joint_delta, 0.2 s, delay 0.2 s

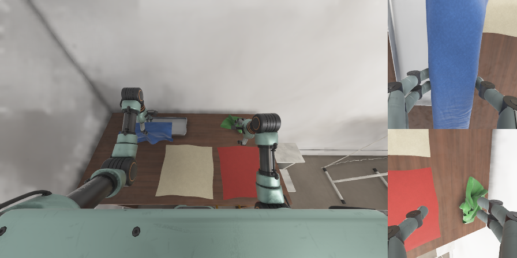R joints 5 4 120 8 -100 3, 503 -223 990, 42 5 -91, 91 0 42, 80, tips 0 -49 146, 12 48 147, -12 48 147. L joints 31 4 80 3 -111 -1, 568 285 943, 0 0 -100, -100 0 0, 65, tips 0 42 145, 12 -40 147, -12 -39 147. Torso joints 807. Base. Head 0 55. Camera 125 25 1561, 57 -1 -82, 0 -100 2

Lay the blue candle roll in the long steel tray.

R499498503498499499501t500500500i500500500m500500500 L499502504502498500485t500490499i500507499m500507499 B515493501 E500500
